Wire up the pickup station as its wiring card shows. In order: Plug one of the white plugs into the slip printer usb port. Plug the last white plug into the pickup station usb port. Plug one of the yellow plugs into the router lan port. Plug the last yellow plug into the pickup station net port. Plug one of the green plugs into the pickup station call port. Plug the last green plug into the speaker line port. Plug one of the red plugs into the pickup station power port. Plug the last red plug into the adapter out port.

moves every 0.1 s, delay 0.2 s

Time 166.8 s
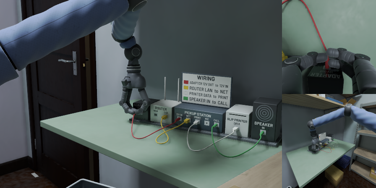C513 R494608629503599487417509555000t500485661i515505663m485510662e491483536

R494488492i500534504m500531504e496487493
R493480483502500499500i500520501m500521502
R494476474504500498500e514492461
R501480466508499498500t500498499i500505500
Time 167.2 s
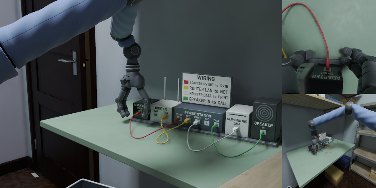C513 R492605626503599488417509555093t500439677i515554678m485555677e490478531

R508488464512498497500t500499500
R514492463514497496500
R519492463514498496500e519507423
R525492463513498496500e515510423
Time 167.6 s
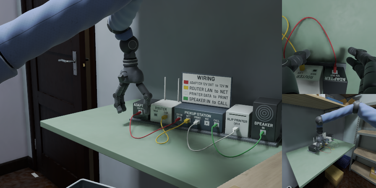C513 R495598611508600503416505555103t500436676i515562678m485562678e500477501

R532491465512498495500e511513427
R539492468510499495500e508516433
R543492471509500495500e505518440
R544492473508500495500e503519445
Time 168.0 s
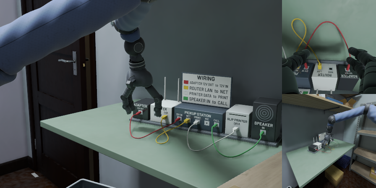C513 R508595596515596523415501553104t500436676i515562678m485562678e504481469

R544492473508500495500e501520447
R544492473508500495500e499521449
R544492473508500494500e498523451
R544492474508500494500e496523452
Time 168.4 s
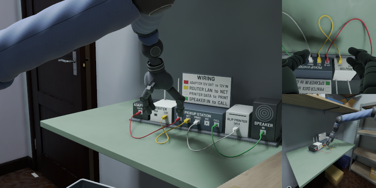C513 R529592583521592534415500552104t500436676i515562678m485562678e505489446

R544492474508501494500e496527455
R544491473508501495500e496533456
R544492473508500495500e494532459
R544493473508500494500e492528463
